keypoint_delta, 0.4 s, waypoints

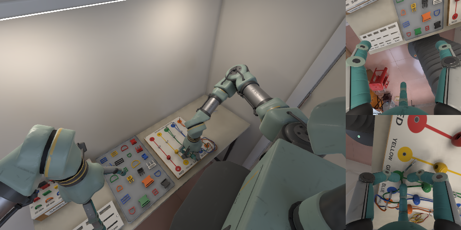R 92 749 420, 0 100 0, -48 0 87, 18, tips 0 -17 132, 15 9 133, -15 8 132. L -207 467 136, 0 100 0, 62 0 78, 142, tips 0 82 147, 71 -41 147, -71 -41 147. Base. Camera 1537, 0 73 69, 100 1 0

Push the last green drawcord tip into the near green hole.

R496514496506500499492500501t500500500i499499500m500500500 L499500499501500501501500501 B500500500
